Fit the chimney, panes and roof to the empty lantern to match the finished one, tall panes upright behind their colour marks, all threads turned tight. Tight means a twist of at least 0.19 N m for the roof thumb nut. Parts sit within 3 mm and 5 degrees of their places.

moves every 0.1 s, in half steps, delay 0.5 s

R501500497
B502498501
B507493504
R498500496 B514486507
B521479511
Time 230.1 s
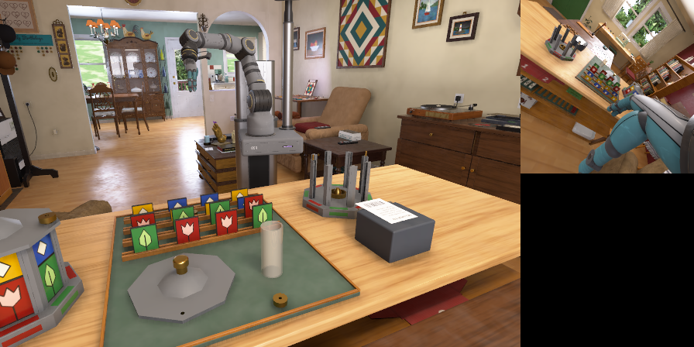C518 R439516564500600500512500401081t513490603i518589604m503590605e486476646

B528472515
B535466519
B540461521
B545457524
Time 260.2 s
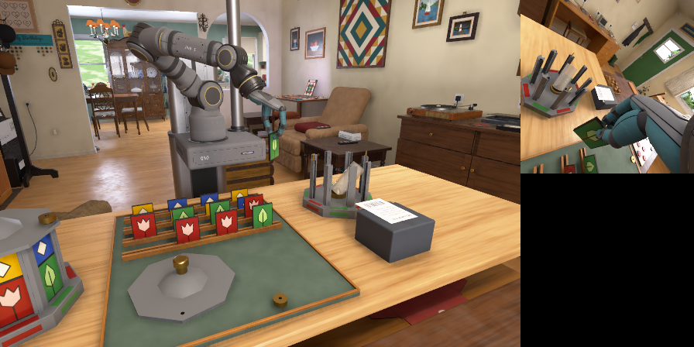C518 R515539446502600499589498454000t512533604i517546605m503546605e422479494

R544514534500488500500i500491496m500497499
R523522519
R511524508502496499500
R504520503
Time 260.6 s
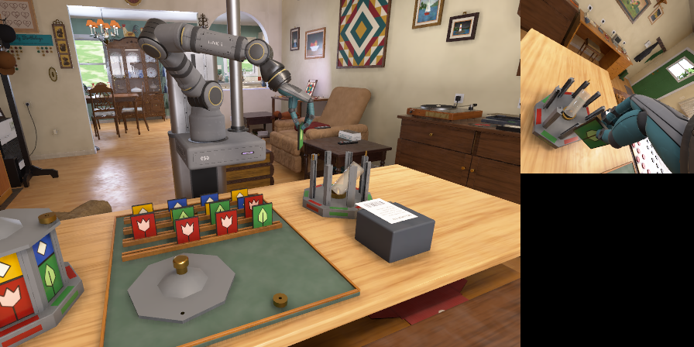C518 R533536459502600499596497471000t512533604i517546605m503546605e432478489

hold
hold
hold
hold
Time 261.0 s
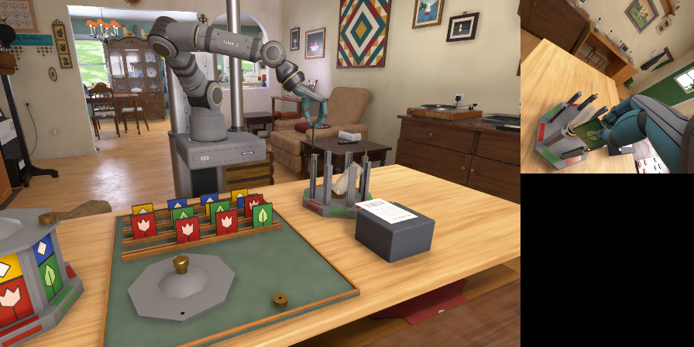C518 R542537466503600498598497479000t512533604i518545605m503547605e439477486

R497498499
hold
R497502499494504501500
R499508498487508502500
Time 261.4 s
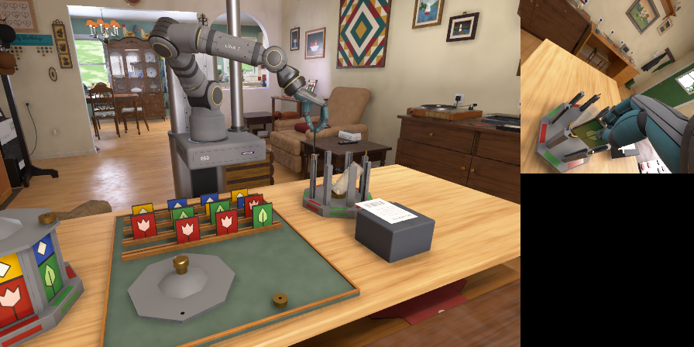C518 R542540466503600499598497479000t512533604i518545605m503547605e440478486

R499516498484510504500
R499518498
R499520498
R499518498
R499518498498502501500
R499516498
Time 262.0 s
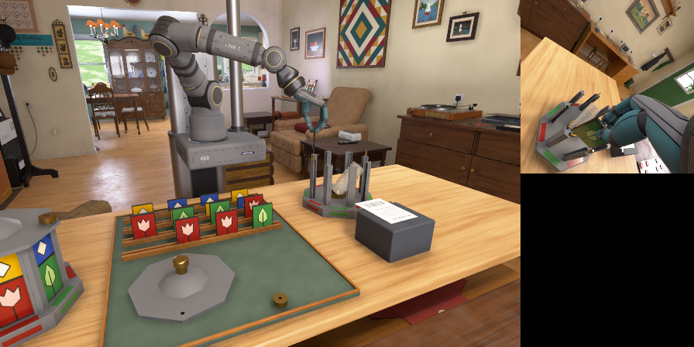C518 R542540466503600497598497478000t512533604i518545605m503547605e440476487

R500514500
R499512498
R500510500
hold
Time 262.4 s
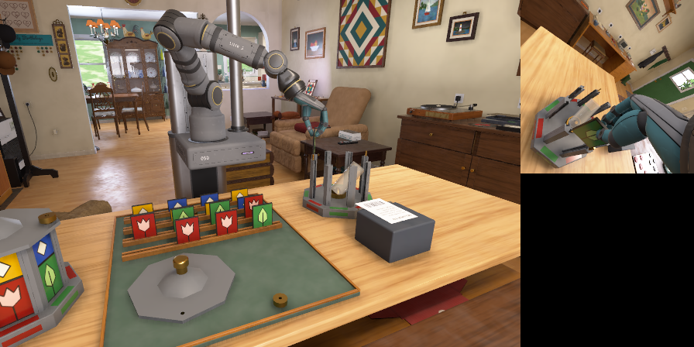C518 R542543466501600492597497475000t512533604i518545605m503547605e443472490

hold
hold
Rt503511496m500496498
hold
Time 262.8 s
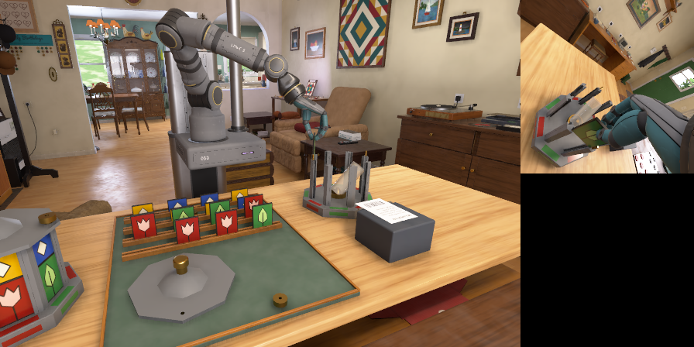C518 R542546466501600491597497475000t512533604i518545605m503547605e444472491

hold
R497506499
R497514499
R497532499
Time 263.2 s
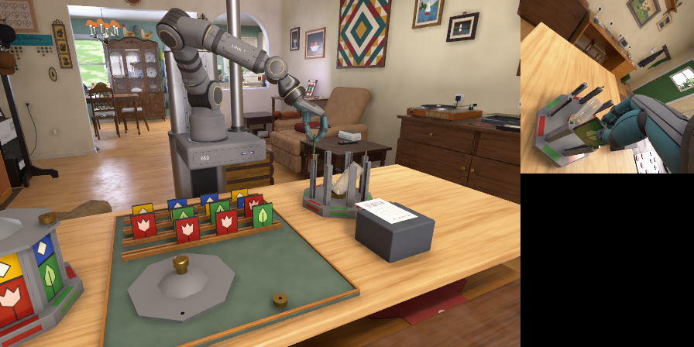C518 R542547466501600491597497475000t512533604i518545605m503547605e445472490

R499548498e518504491
R499568498e533502490
R500584500
R500592500e561498496
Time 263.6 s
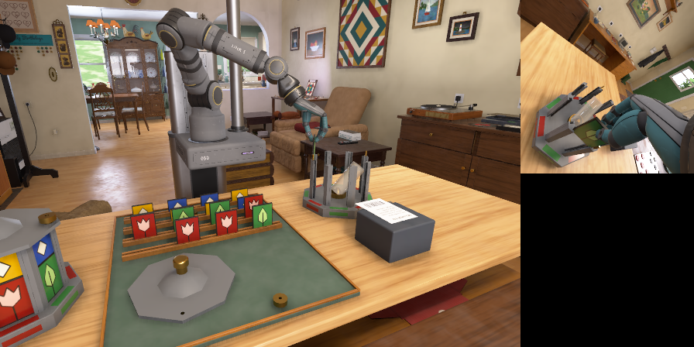C518 R542547466501600491597497475000t513533604i518545605m503546605e445472490

R500592500e553512484
R498582501e528532468
R498568501t501509498i499494498m501497499e505548453
R500550500t500503499i500498499m500499499
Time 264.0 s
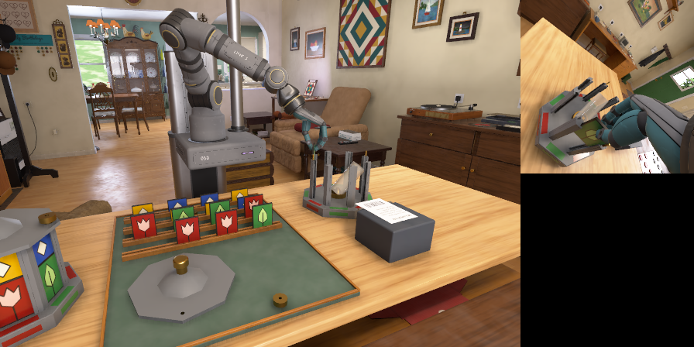C518 R542555466501600491597497475000t513533604i518545605m503546605e447472490

R499534498t500499500i500501500m500501500
R499520498i500501500
Rt500498500i500502500m500502500
Rt500498500i500502500m500503500
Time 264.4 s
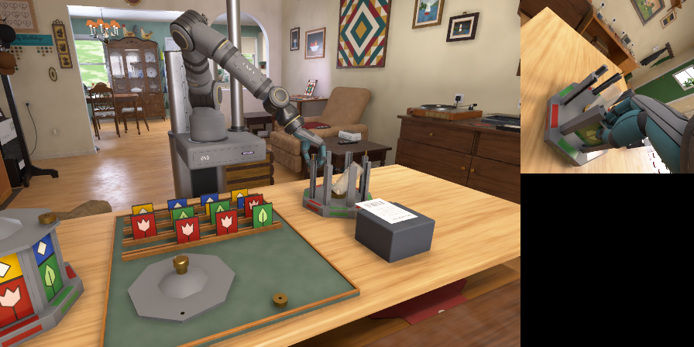C518 R542569466501600491597497475001t513533604i518545605m503546605e455473487

Rt500494500i500506500m500506500
Ri500506500m500506500
hold
Ri499503500
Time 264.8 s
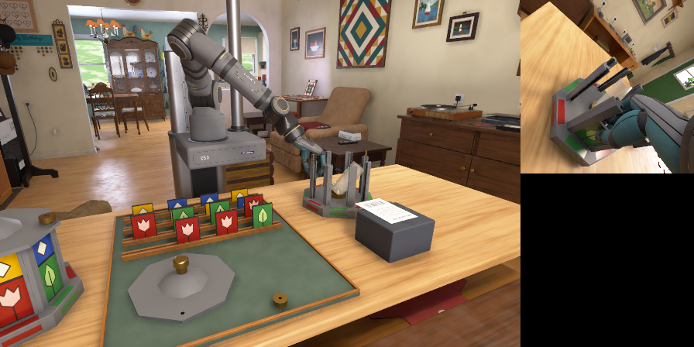C518 R542574466501600491597497475004t513531604i518547605m503548605e454480482

Rt500499500
R499494498t500499500
R499486498e495494507
R500470500e491484514
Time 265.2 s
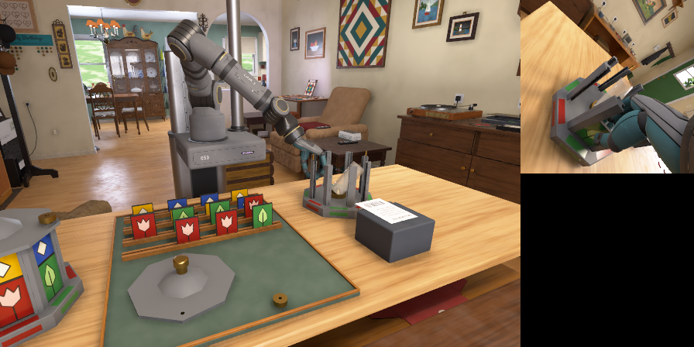C518 R542575466501600491597497475014t513526604i518552605m503553605e454480481

R500450500e486472525
R500426500e480462535
R497406499e465466533
R496396497
R491398496502502499500
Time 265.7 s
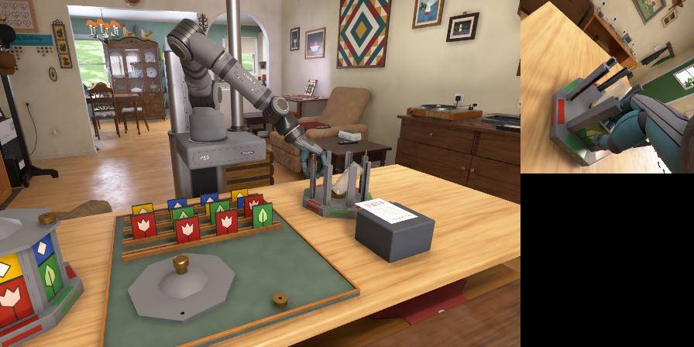C518 R542574466501600491597497475017t513524604i517554605m503555605e454480481

R479416486502504499500e450490521
R464440474502510499500
R444466457502514499500
R422488441502522499500
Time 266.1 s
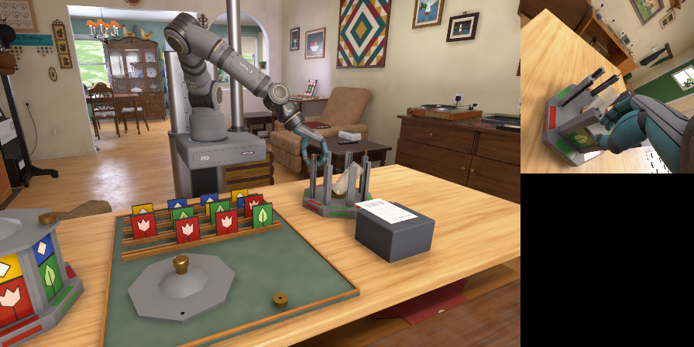C518 R542563466501600491597497474018t513524604i517554605m503555605e451475486

R404504426504526498500
R388514418504530498500
R376522415504534498500
R369524415504534498500
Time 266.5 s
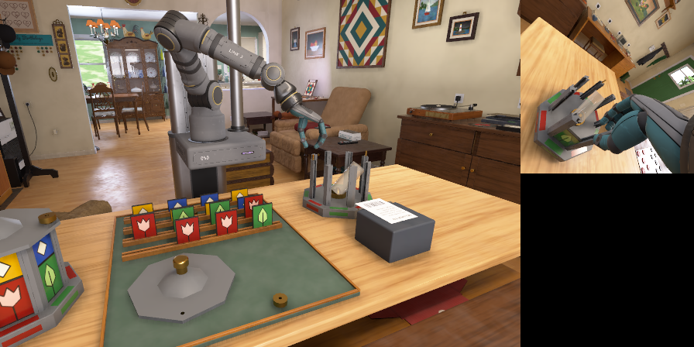C518 R539550463501600491596496472018t513524604i517554605m503555605e443473489

R364524415504536498500e434520525
R365524416504536498500e436524524
R364524419504536500500e440526524
R361524423503536501500e447524523
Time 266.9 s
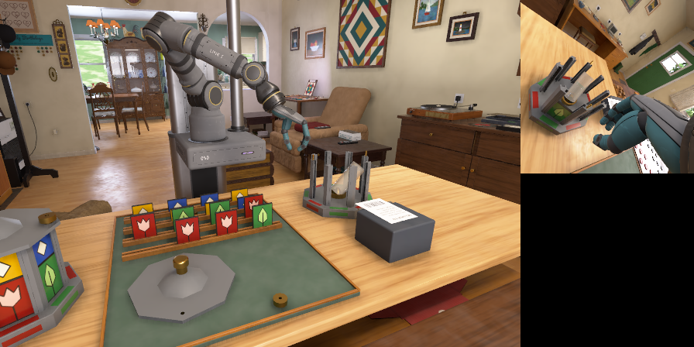C518 R525550452501600493591496459018t513524604i517554605m503555605e434474492

R361524425503534501500e449526524
R358526429503536501500e453526522
R357526432503536501500e456528520
R356526434503536501500e460528518
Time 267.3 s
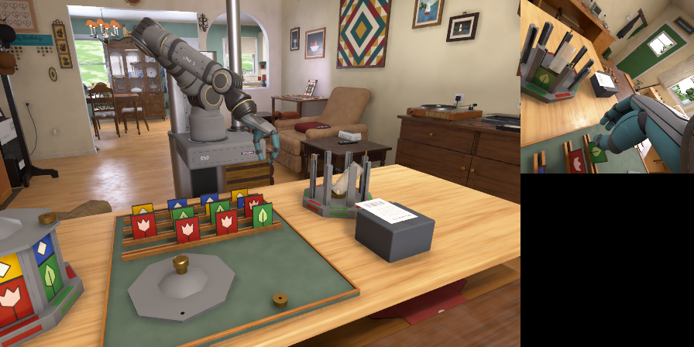C518 R505554439501600495582496443018t513524604i517554605m503555605e424476496

R355524437503536501500e463530516
R354524440503534501500e467530515
R356524443503534501500
R361522448503532501500
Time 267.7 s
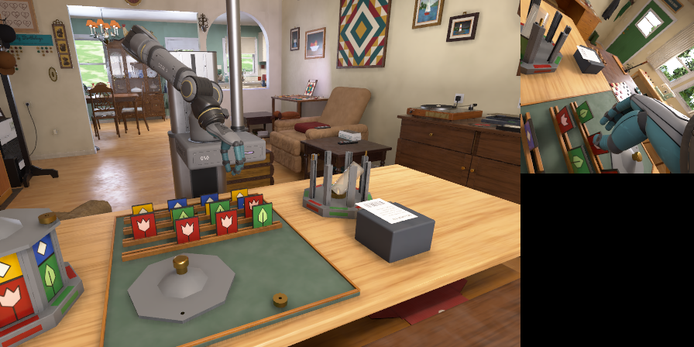C518 R483558428500600496570497428018t513524604i517554605m503555605e415481499

R371522454503530501500
R390518460503526501500
R413522471503522501500
R440528479
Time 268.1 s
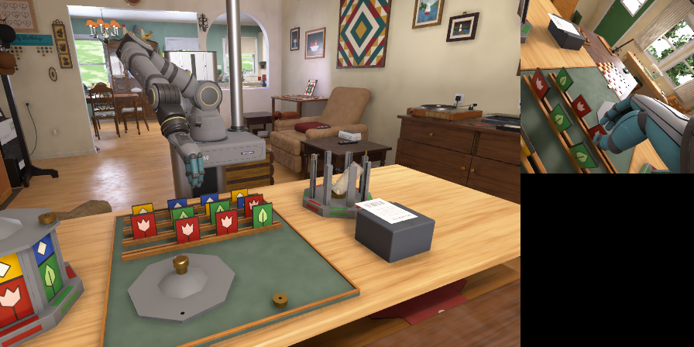C518 R461562418500600498555498417018t513524604i517554605m503555605e409485502

R462532488500510500500
R481532494
R492526497
R499516498
